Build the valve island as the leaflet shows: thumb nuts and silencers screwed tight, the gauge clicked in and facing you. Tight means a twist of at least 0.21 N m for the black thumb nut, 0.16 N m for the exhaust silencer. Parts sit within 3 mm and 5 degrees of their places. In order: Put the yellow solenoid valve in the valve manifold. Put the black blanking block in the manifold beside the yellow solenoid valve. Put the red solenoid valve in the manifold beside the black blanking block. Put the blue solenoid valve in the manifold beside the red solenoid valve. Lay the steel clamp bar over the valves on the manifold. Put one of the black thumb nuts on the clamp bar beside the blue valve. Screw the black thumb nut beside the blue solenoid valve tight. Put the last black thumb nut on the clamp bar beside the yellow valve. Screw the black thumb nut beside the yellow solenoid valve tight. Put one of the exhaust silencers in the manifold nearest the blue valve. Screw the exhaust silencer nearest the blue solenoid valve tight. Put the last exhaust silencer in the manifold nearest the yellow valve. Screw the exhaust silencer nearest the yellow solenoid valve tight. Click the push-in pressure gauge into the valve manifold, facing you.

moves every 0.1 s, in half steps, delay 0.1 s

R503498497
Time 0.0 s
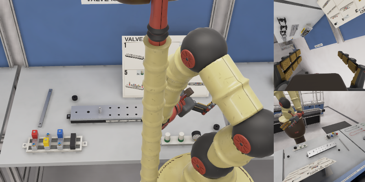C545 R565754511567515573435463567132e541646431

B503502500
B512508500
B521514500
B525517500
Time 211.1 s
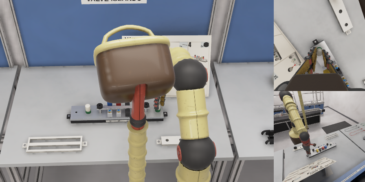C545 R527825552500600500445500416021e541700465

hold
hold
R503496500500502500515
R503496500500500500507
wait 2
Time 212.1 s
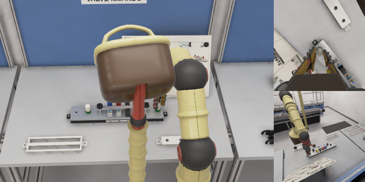C545 R527825552500600500443500418028e541700465

hold
hold
R504488498
R504480498
R508470494504488501500
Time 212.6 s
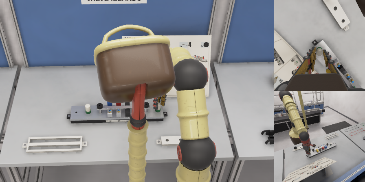C545 R527824552500600500443500418028e541699464

R513468485508472499530
R533474467518442497500
R551486449526414494500
R567492433527402489500
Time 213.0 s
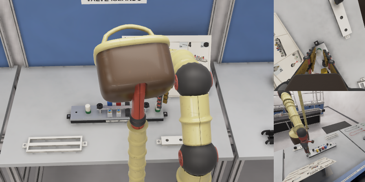C545 R532820546499599511478511403028e544695450

R572492427524402484500
R572494427520406480500
R571494429517410477500
R569494430512414476500
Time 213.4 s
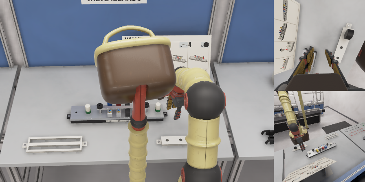C545 R547819532498596527545525414053e548692428

R568494432508416472500
R567494433505418473500
R564496434502416473500
R561496437500414472500
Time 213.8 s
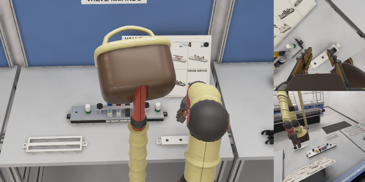C545 R560818518498595531589516457058e547692412

R554500446498418472500
R538506464497436476500
R523510482497458485500
R510506495498480493500
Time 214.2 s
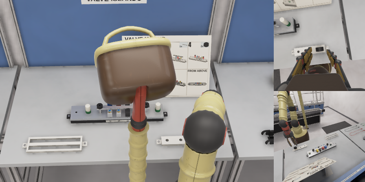C545 R568820510499595530600501502058e545693408

R503502500
R501498498498500499500
hold
hold
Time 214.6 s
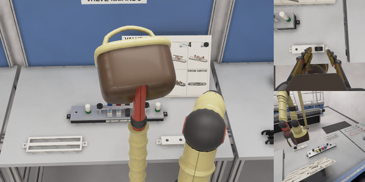C545 R568820510499596529600500504058e545693409

hold
R500510503
R498522506
R498536509
R499542510
